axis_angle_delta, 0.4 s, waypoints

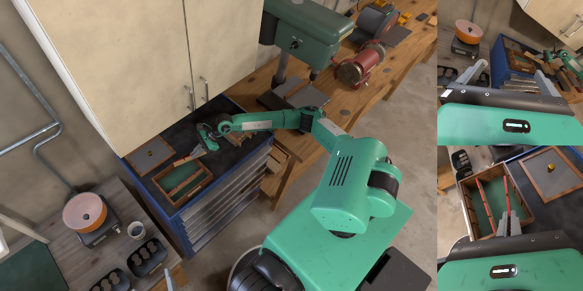R 656 13 97, 19 72 -67, 97 -26 0, 4. L 302 438 248, 90 -35 -27, -24 -90 37, 110. Base. Camera 86 355 1134, 43 -37 -83, -66 -75 -1

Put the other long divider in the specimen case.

right position: -0.5 10.1 -0.3; rotation: 0.00 -0.02 1.00 15.7; gripper: 0.0
left position: 0.0 0.1 0.0; rotation: -0.12 -0.94 -0.32 0.1
